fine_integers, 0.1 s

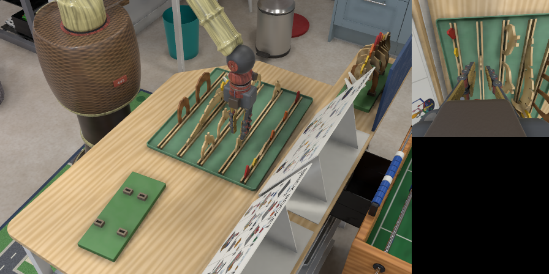R 725 102 102, 0 0 -100, -96 -28 0, 26. Base. Camera 1472 -710 1171, -53 47 -71, 69 72 -3
72500,10219,10246,-25123,18843,9,2600,0,0,0

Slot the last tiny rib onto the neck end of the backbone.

72401,10251,9772,-25123,18841,10,2601,1,20,1
